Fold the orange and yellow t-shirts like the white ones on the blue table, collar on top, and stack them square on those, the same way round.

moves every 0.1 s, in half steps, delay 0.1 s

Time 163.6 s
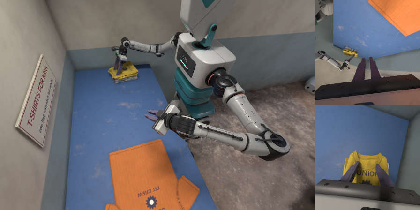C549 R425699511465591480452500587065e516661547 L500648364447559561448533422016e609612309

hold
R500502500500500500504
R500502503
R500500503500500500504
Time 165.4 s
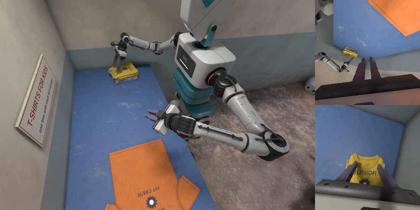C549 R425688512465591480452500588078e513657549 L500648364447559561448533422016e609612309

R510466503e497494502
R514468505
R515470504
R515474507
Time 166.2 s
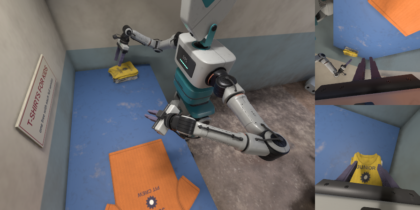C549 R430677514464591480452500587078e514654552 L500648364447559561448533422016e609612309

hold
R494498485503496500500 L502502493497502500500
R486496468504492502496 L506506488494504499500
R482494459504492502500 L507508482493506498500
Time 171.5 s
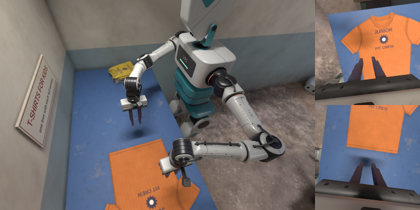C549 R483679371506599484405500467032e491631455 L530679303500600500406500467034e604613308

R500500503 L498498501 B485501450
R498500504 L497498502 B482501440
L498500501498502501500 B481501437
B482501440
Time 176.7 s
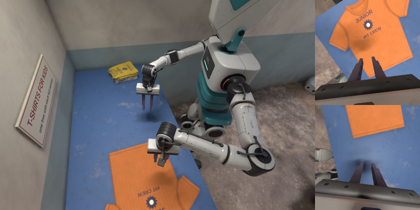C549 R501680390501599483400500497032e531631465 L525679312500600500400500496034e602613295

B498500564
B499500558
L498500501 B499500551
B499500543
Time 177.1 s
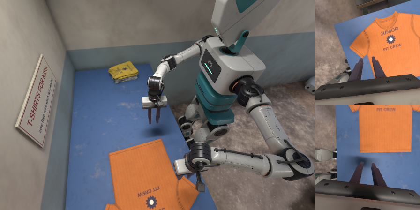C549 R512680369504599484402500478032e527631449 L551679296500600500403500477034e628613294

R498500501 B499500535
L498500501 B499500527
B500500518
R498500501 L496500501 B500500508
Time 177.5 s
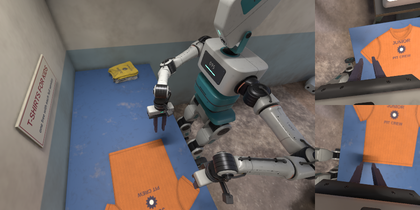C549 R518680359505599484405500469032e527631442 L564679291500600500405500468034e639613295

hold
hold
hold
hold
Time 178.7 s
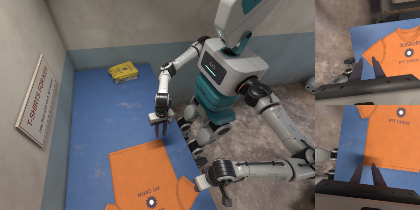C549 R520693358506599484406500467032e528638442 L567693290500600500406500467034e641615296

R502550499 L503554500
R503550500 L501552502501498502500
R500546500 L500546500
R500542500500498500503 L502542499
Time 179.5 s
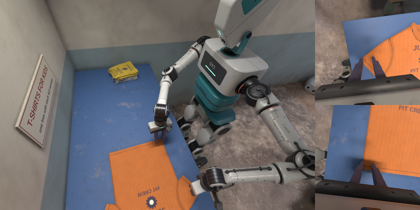C549 R521711358506599484406500466035e532644442 L568712290500600500406500466034e638618296

hold
R500500500
hold
hold
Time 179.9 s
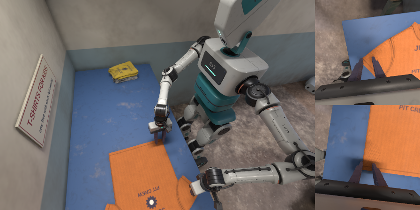C549 R521712358506598483406500466035e532644443 L568712290500600500406500466034e638618296

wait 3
R500502500 L500502500
R500504500 L500504500
R500504500
R500502500500500500497 L500502500
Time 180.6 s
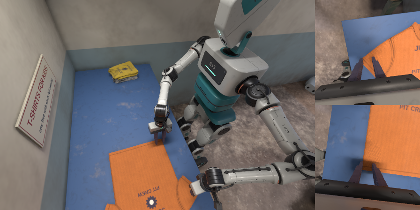C549 R521712358506598484406500466035e532644443 L568713290500600500406500466034e638618296

R500502500500500500496 L500504500
R499504498500500500504 L500504500500500500496
R499504498
R499504498500500500490 L497502500500500500490
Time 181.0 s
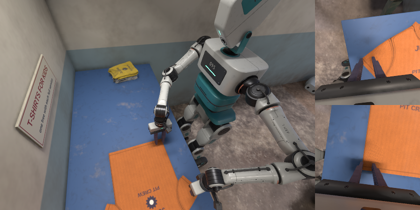C549 R521713358506598484406500466029e532644442 L568713290500600500406500466034e638619296

R498504497 L496504498500500500490
R496504498502500499496 L494504499500500500496
R495504496 L494504499
R496506498500500500495 L494504499500500500495
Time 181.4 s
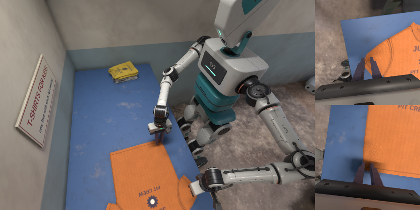C549 R520713357506599484406500466020e532644441 L567713290500600500406500466020e637619296

R494506499 L493504498
R494506499500500500495 L495504496500500500495
R493506498 L495504496
R493508498500502500495 L493504498500500500495
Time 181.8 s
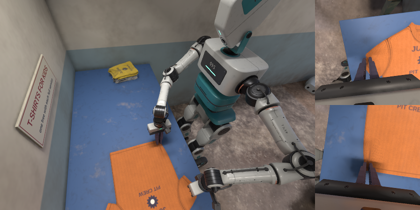C549 R519713357506599484406500465010e533643440 L566713290500600500406500466011e636619295

R493508498500502500495 L493506498500500500495
R494508499 L493506498
R494508499
R494508499 L496506498
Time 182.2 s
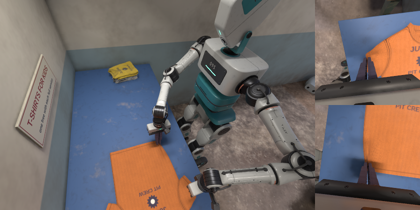C549 R518713356505599484406500466004e533643440 L565713290500600500406500466005e635620295

R496508501500500500490
hold
R498510501
hold
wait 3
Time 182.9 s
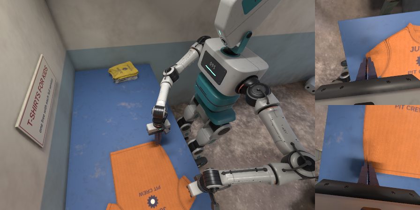C549 R518713356505598483406499466004e533643440 L565713290500600500406500466005e635620295

Re496494501
Re487480502
Re483470500
Re484468499
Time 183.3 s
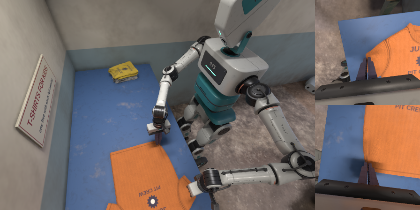C549 R518713356505599484406499466004e532640440 L565713290500600500406500466005e635620295

R498510501500500497500e488466497
Re489466495
Re491466494
Re494464492
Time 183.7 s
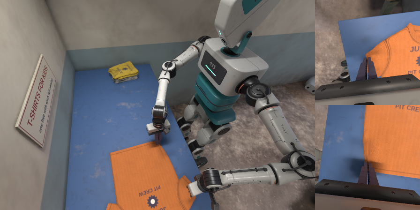C549 R518713356506598484406500466004e528630439 L565713290500600500406500466005e635620295

Re497462490
Re502466489
Re503470488
R497508500 L496498498
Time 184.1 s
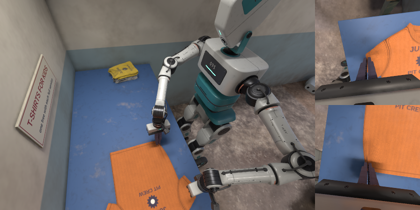C549 R518713356506598484406500466004e528622437 L565713290500600500406500466005e635620295

R493506498 L492484496
R490504497 L486474495
R493500498 L488468497
R495496496 L488464497
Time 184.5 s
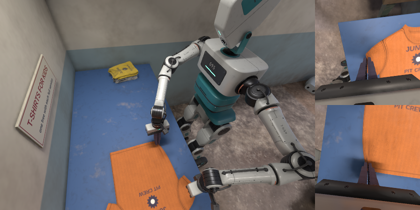C549 R517713356506598484406500466004e529622436 L563708289500600500406500466005e635620295

R496494498499500498500 L488462497
R499492498 L486462495499502498500
R500492500 L486460495
R504492502 L484460495
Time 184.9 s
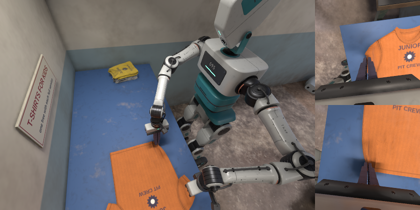C549 R516711355507598483406501466004e528621436 L560699288500600500406500467005e634619295

R508490504497500500500 L482458493
R511486505 L478456494
R510484507 L474454494
R505474506 L474452494
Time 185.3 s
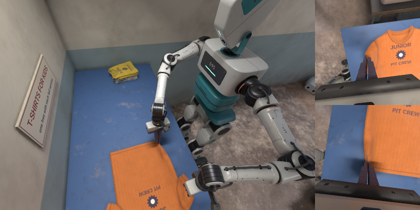C549 R518709356507598482406500466004e526619438 L556691287500600500406500467005e631618295

R495464504e494468509 L474450494
R492456503499500498500 L474450499
R496454505 L480448500
R503452510 L488446504
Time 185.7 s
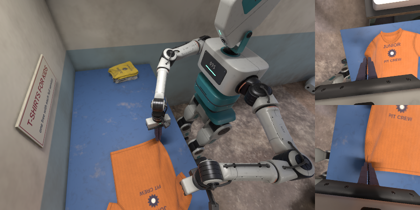C549 R517700357507598481406501466004e524612440 L550679286500600500406500467005e625617295

R504446512 L493444510
R503442518 L496442515
R502440523503500500500 L497440520
R502440526 L496438525
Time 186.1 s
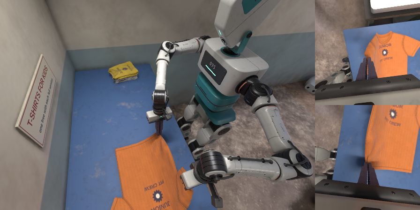C549 R518686361507598482406500466004e521602446 L549665289500600500406500466005e622614295

R502440530504500499500 L497438530
R502438533504500499500 L496436532
R502436536506500501500 L498438534
R503438538 L497438537
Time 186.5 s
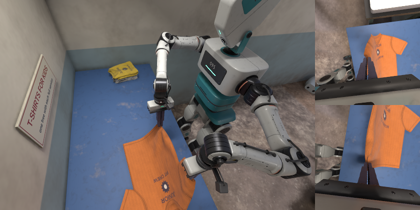C549 R518674367507598484406501466004e519595451 L548653295500600499406500466005e619612295

R501440539504500502500 L496438538
R500440540506500501500 L496440538e486450505
R501440539 L498442538e496438505
R504442542504500502500 L500442540e496440508
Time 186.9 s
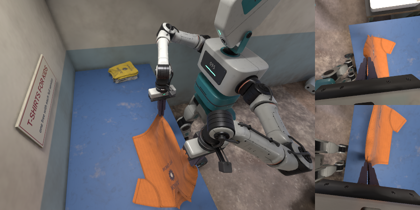C549 R518659377506599487406501466004e519584460 L547637304500600499406500466005e614602296

R503442545504500502500 L497442544e488444511
R503442548506500501500 L500440547e489446513
R501444549 L501442549e493446515
R504444549504500499500e510464540 L502444550e493446518
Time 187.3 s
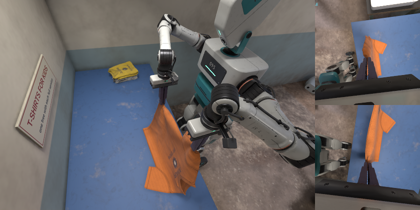C549 R519646387504599490406500466004e519576469 L547625314500600499406500467005e612590299

R506444552506500501500 L501444552e491450519
R506448555 L502448553e491448521
R506452555506500501500 L503452555e495448524
R504454556 L503454555e497446527
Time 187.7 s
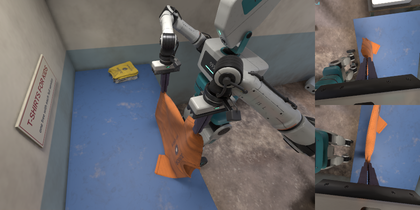C549 R520634399503600493406501466004e522569479 L547613326500600499406500467005e611578303

R506458555506500501500 L503458555e500444530
R504464556 L504462556e501446532
R504466556504500502500 L503466555e497458530
R504468556506500501500 L503470558e489470525
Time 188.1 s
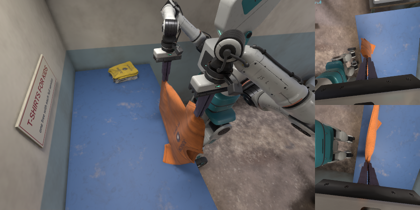C549 R521626412502600495406500466004e524566490 L548604339500600499406500466005e610567310

R503470558 L503472558e486474525
R504472559506500501500 L503472558e484472526
R505474561 L502472560e483472527
R504474559504500502500 L502474560e484474529
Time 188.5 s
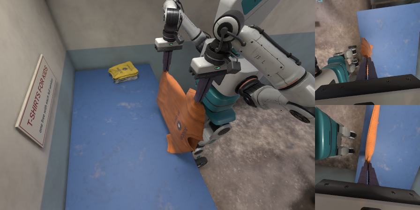C549 R521620423501600498406501466004e526565497 L548599350500600499406500467005e608562314

R504478559504500502500 L504478559e485476531
R504482559 L505482558e487478529
R504484556 L506484555e487478527
R506486552502500499500 L506488555e489480525
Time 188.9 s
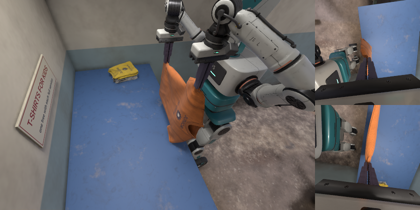C549 R522615438500600500406500466004e529565511 L549594364500600499406500466005e604556322

R508492551 L506492552e492482526
R508496549 L508494549
R510496547 L511496546
R512498543 L512500543
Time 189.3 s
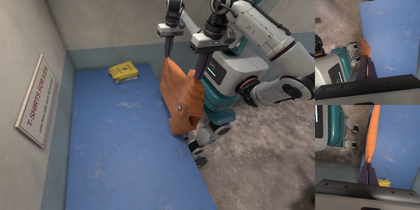C549 R524614447500600500406500466004e531567518 L551592374500600499406500467005e602553327

R514500542 L512500541e488496514
R512500541 L514500539e491494514
R513500538 L514500539
R514500537 L514500537
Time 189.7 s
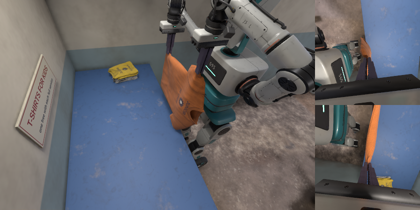C549 R526614457501600500406501466004e534570526 L553592384500600500406500467005e600551330

R515500534 L515500534
R515500531 L515500531
R514498529 L514500529
R510498520 L510500520
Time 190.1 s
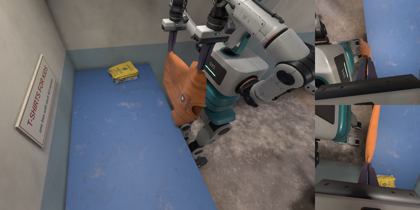C549 R530614465501600500406501466004e538574534 L557593392500600500406500467005e600548335

R503500508
hold
hold
hold
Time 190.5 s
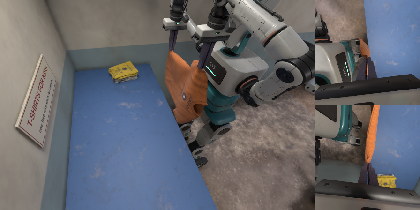C549 R530614466501600501406501466004e538575535 L557593393500600500406500467005e600548335

hold
hold
hold
hold
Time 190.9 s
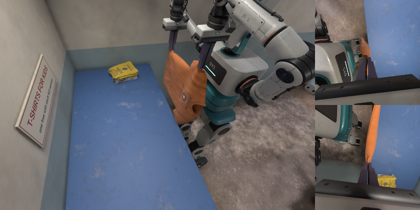C549 R530614466501600500406501466004e538575535 L557593393500600500406500467005e600548335

hold
hold
hold
hold
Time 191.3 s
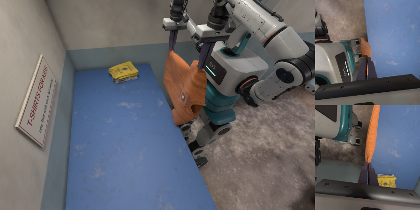C549 R530614466501600500406501466004e538575535 L557593393500600500406500467005e600548335

hold
hold
hold
hold
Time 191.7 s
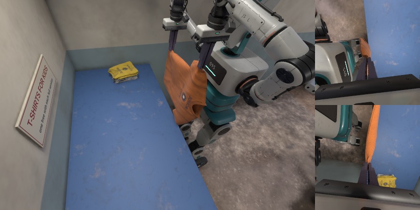C549 R530614466501600500406501466004e538575535 L557593393500600500406500467005e600548335

hold
hold
R501500502 L501500502
R511506505 L510504503
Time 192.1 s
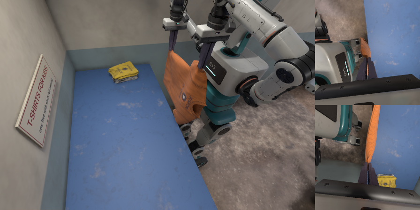C549 R530614466501600500406501466004e538575535 L557593393500600500406500467005e600548335

R520512507 L519510506
R523518508 L522516506500498500500
R520522507 L518522504e513500491
R511528505500500500500 L510528503e510502490
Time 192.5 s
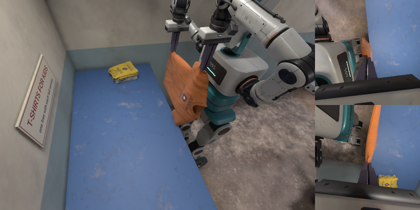C549 R534617467500600500406500466004e539576537 L561595394500600500406500466005e601548334

R504532502 L504530502e503506490
R500532500 L500530500e497508490
R499526498 L497526500e497506490
R489516495500500503500 L488516497501500502500e496504495
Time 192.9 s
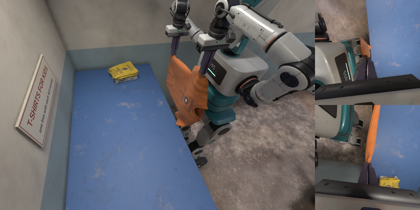C549 R535624468500600500406501466004e539580539 L562603394500600500406500466005e601549332

R480506493498500504500 L480508493501500504500
R473504490496500505500 L473506490499500506500
R470506490498500507500e498498497 L469506488498500504500
R466510490498500507500e498496494 L465508489496500505500
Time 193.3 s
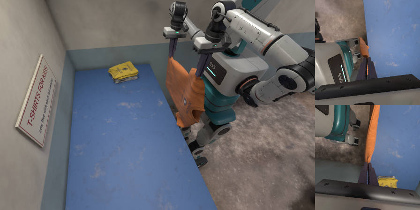C549 R531625466497600499406497466004e539580538 L557604392497600499406497466005e601550331

R462510488498500507500 L462512486498500507500
R459512485498500507500 L459514485498500507500
R455516483499500508500 L454514484498500507500
R450518482499500508500 L448516483499500508500e486506501
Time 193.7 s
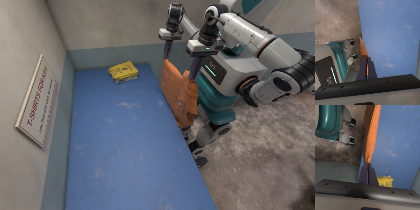C549 R521629463492600497406492466004e536580536 L547607389493600497406492466005e596552331

R447518482498500507500 L444520481499500508500e486508501
R444522481496500508500 L442524478496500508500e483510500
R441526481497500510500 L439526478496500508500e478512501
R440530479497500510500 L437528479497500510500e479514498
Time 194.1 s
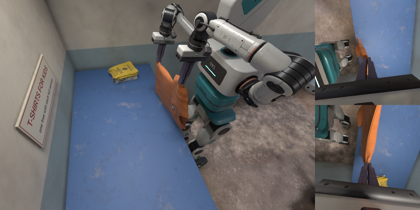C549 R510633459488599496407487466004e534581534 L536612385488599495407487466005e594554331

R439532478497500510500 L433532477497500510500e477516499
R436534477495500511500 L433534477497500510500e476516501
R437534479495500511500 L435536478497500510500e477518499
R444532481495500511500 L440534479497500510500e479516498
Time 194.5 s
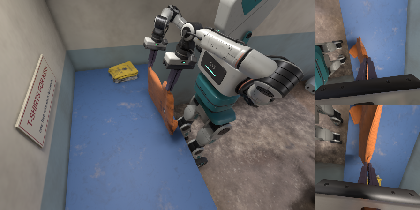C549 R497640454481598494408480467004e530583530 L522619380482598493408480466005e588557331

R450530482495500511500 L446532480495500511500e482514499
R453532483495500511500 L450532482497500512500e484514499
R453532483495500511500 L450534482498500511500e483516500
R451532484495500511500 L447532482497500510500
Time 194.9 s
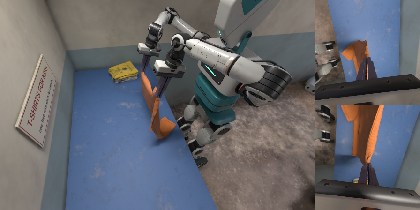C549 R485647450474596491410473467004e526586528 L510626375474596491410473467005e583561331

R450534482497500510500 L447534482495500511500
R451536484497500512500 L447536482497500512500
R454536484497500512500 L450536482497500512500
R454536484495500511500 L451536484495500511500e482516506
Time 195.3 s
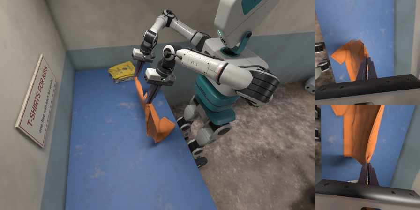C549 R473656445466593488412464468004e522590524 L496635370466593488412464468005e578566331

R454536484495500511500e488510487 L451538484495500511500e483514507
R457536485495500511500 L451538484498500511500e481518504
R459536485495500511500 L451538481498500511500
R459536485495500511500 L453538483495500511500
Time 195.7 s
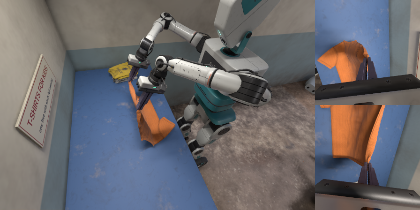C549 R465663442460591486415458469004e520592521 L487643367460591486415458469005e574569333

R458538486497500512500 L454538484495500511500
R459538488497500512500 L455538486497500512500
R461536487495500511500 L455538483497500512500
R463534487495500511500 L457538485497500510500e481522511
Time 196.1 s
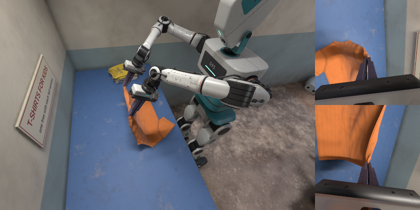C549 R454673439452586483419449471004e517598517 L475652363452586483419449470004e568576334

R465534489495500511500 L458538486497500510500
R467534489497500510500 L461536487495500511500
R469534488497500510500 L462536486495500511500
R470532490497500510500 L463534487497500510500
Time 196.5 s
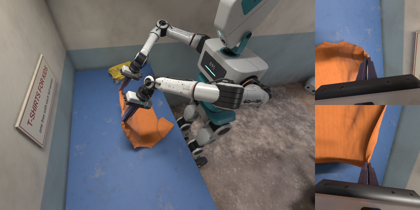C549 R447680436446582481423443472004e515603514 L466661360446582480423443472004e564582336

R473532490497500510500 L467534489497500510500
R474530492495500511500 L469532488497500510500e486538498
R475528493495500511500 L469532488497500510500e486540498
R477526492497500510500 L472530488497500510500
